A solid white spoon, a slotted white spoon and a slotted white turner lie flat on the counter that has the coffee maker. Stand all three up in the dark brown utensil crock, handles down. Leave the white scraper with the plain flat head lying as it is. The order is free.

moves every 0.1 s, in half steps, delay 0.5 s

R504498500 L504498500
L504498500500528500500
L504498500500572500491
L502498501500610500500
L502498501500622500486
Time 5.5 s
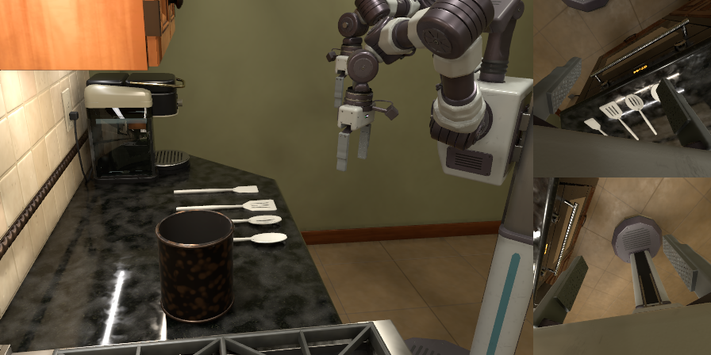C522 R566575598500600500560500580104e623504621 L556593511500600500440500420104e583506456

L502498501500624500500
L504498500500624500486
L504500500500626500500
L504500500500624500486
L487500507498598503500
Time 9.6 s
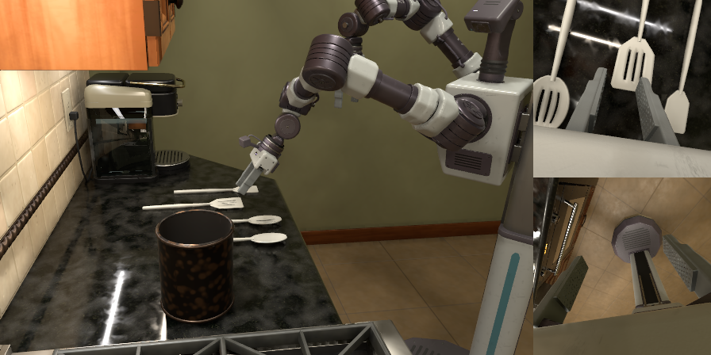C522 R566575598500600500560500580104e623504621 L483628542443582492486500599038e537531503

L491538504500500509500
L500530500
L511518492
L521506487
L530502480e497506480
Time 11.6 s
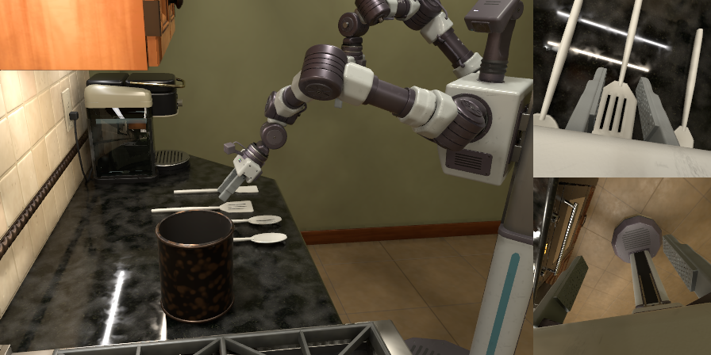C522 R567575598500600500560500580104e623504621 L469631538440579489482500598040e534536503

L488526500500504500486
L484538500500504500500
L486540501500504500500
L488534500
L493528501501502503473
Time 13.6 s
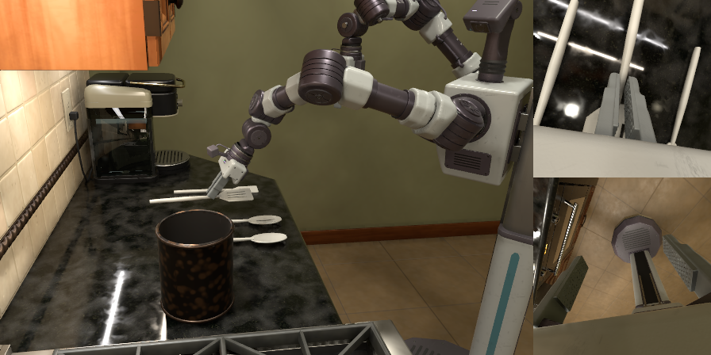C522 R566575598501600500560500580104e623504621 L462629536443582495477490597009e535537497

L511408435530472503500
L511410431531472501500e535516426
L512414426531472501500e535522430
L513418424531472501500
L511422419530472503500
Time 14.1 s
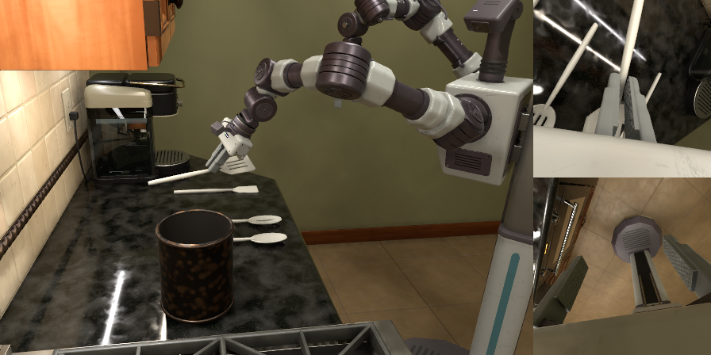C522 R566575598500600500560500580104e623504621 L464604526441580505455462581009e544531475

L513424416530472503500e543512444
L514426409532472504500e546506446
L515430408532472504500e548500451
L515434403530472503500e548502456
L515438400530472503500e548502460
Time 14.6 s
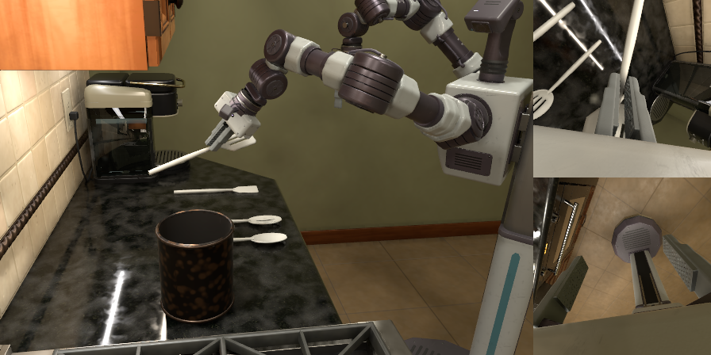C522 R566575598500600500560500580104e623504621 L466586511438578511441445559009e552535460

L514444398530472503500e548500463
L515448396530472503500e549496466
L518454395530472503500e552490469
L518458395532472504500e555486471
L518466395532472504500e550486476
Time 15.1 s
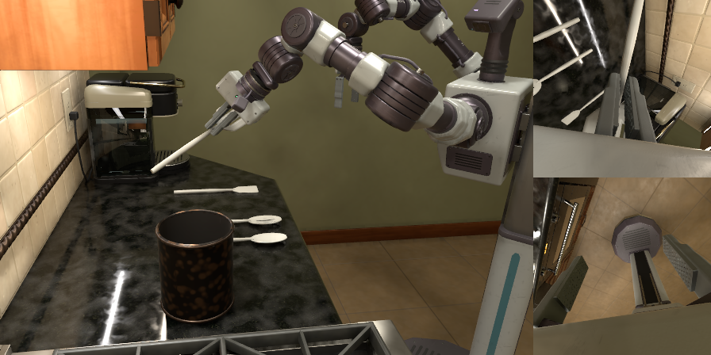C522 R566575598500600500560500580104e623504622 L469569489433572517433431528009e563538447

L516470394532472504500e544492479
L516480399530472503500e533502482
L512486408534470501500
L511492440552456493500
L506496473576440483500e494514499
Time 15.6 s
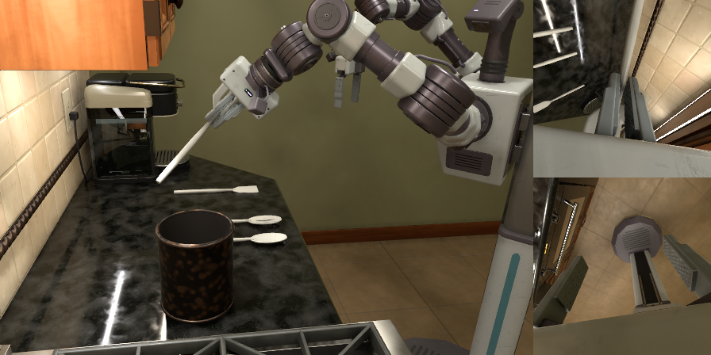C522 R566575598500600500560500580104e623504622 L471558465427566519432427494009e576537438

L504498497592428478500e495504502
L503498504590430479500
L505496503561454486500
L505496503529478493500
hold
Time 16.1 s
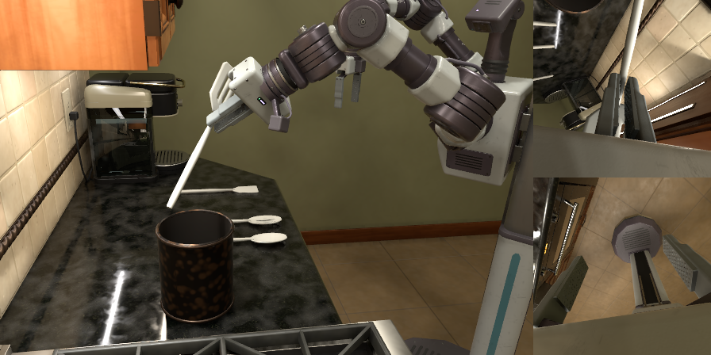C522 R566575598500600500560500580104e623504622 L474554441422560519440439448009e583538434

hold
hold
hold
hold
hold
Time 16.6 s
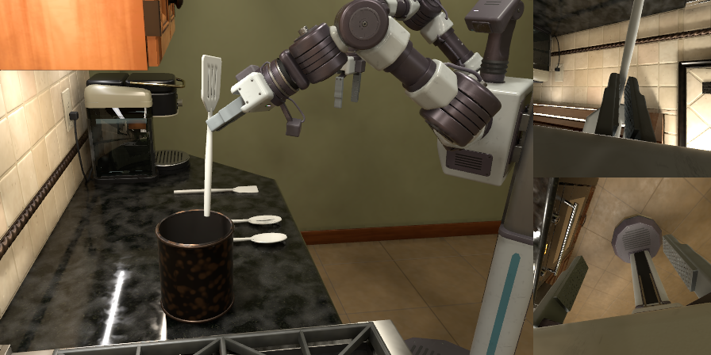C522 R566575598500600500560500580104e623504622 L474554442422560519464482408009e582539434

hold
L496526503498500492500
L486556501495500484500
L476592502491500475500
L470610499491498472500
L470622497492498470500
L474624493493498471500
L480618491491498475500
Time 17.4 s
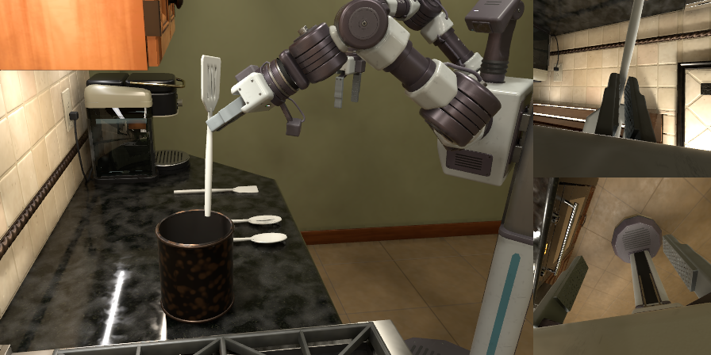C522 R566575598500600500560500580104e623504622 L474555442423561518465483408009e582539434

L484606491492498477500
L489588491495498481500
L491572492495500484500
L494554494495500488500
L497540496498500492517
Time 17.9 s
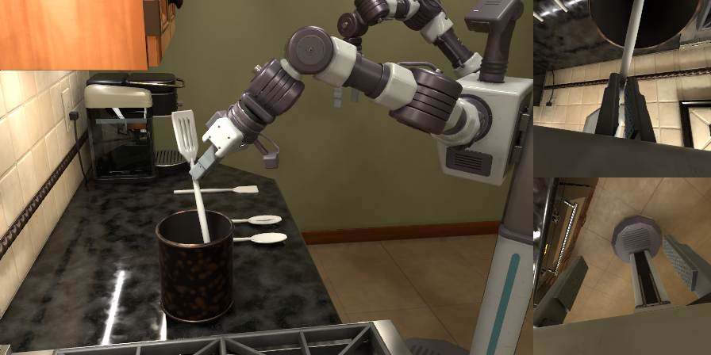C522 R566575598500600500560500580104e623504622 L466581441439578514461486409009e569538442

L502522497
hold
hold
hold
L505498503
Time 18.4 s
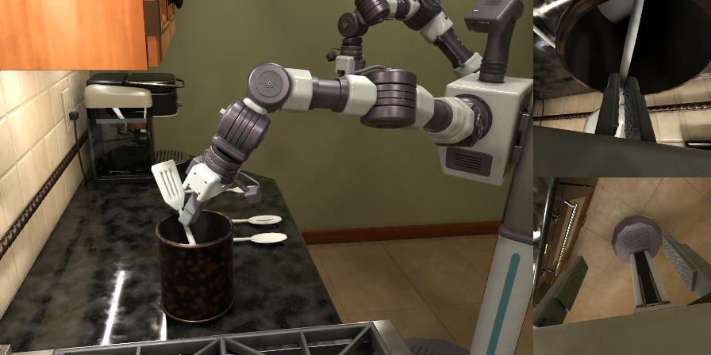C522 R566575598500600500560500580104e623504622 L462602439452587509460488409009e557540452

L505498503498500499500
hold
hold
hold
hold
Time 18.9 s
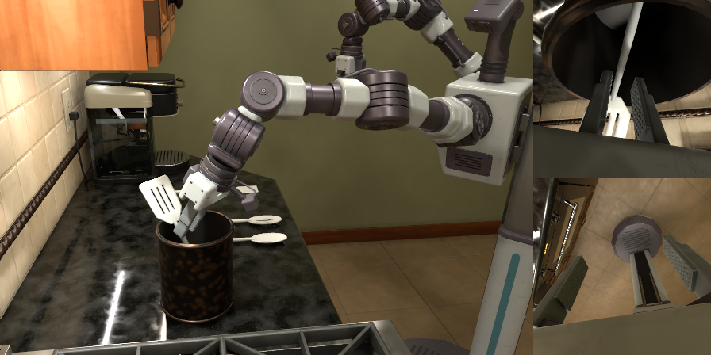C522 R566575598500600500560500580104e623504622 L462605439454588509460488409026e555541453

hold
L507498499
hold
hold
hold
L520478502
